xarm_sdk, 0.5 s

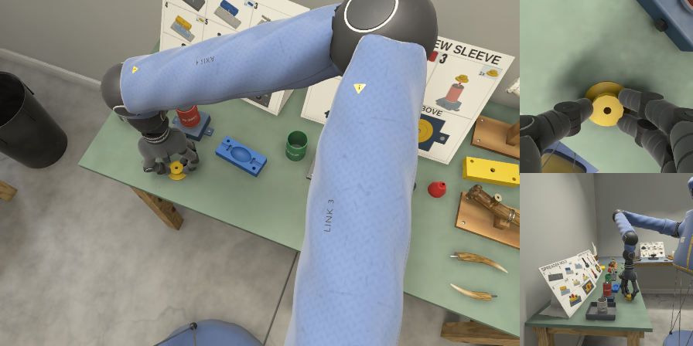R 622 150 27, 0 0 -100, 50 -86 0, 26, tips 0 -26 177, 15 22 179, -15 23 179. Base. Camera 285 -169 901, 38 10 -92, 21 -98 -2
arm.set_servo_cartesian([622.1, 150.5, 26.8, -179.7, 0.1, 30.3])
arm.set_gripper_position(145)
arm.move_thumb(0.0, -25.8, 177.1)
arm.move_index(15.2, 22.3, 178.5)
arm.move_middle(-15.2, 23.1, 178.6)
base.move(0.0, 0.0, 0.0)

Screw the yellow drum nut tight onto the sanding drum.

arm.set_servo_cartesian([624.3, 150.6, 74.6, -180.0, 0.1, 36.0])
arm.set_gripper_position(48)
arm.move_thumb(0.0, -9.4, 171.8)
arm.move_index(15.2, 12.0, 174.4)
arm.move_middle(-15.2, 14.4, 175.4)
base.move(-0.1, 0.1, 0.0)
